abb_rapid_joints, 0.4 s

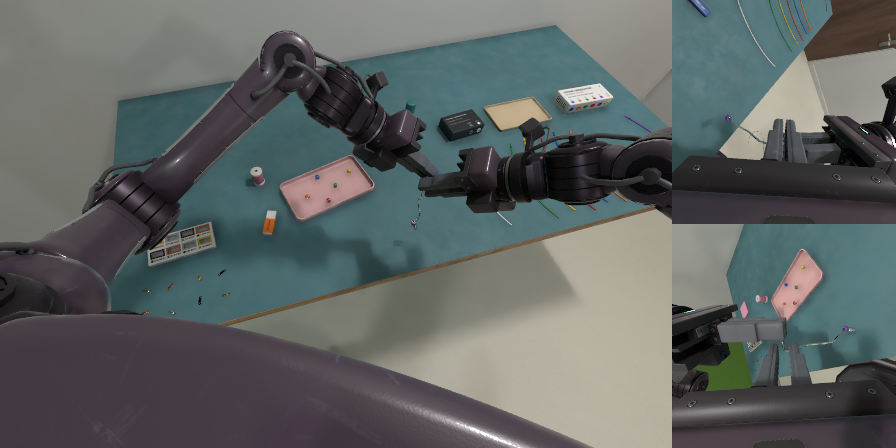R joints 62 50 -69 106 -49 9 -46, 498 -22 1020, 13 77 -63, 16 -64 -75, 12. L joints 43 28 -35 94 -75 -8 -59, 527 -10 1025, 13 -77 -63, -16 -64 75, 3. Torso joints 780. Camera 121 21 1475, 49 16 -86, 31 -95 0
T_ROB_R: MoveAbsJ [62.1,50.5,-68.7,106.2,-49.5,8.9,-46.2], vmax, fine, tool0;
T_ROB_R: g_MoveTo 12.4;
T_ROB_L: MoveAbsJ [43.3,27.9,-34.7,93.6,-75.4,-8.0,-59.0], vmax, fine, tool0;
T_ROB_L: g_MoveTo 2.6;
Set_torso [779.9];

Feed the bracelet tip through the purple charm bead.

T_ROB_R: MoveAbsJ [62.0,50.4,-68.8,106.1,-49.4,8.9,-46.3], vmax, fine, tool0;
T_ROB_R: g_MoveTo 0.4;
T_ROB_L: g_MoveTo 0.0;
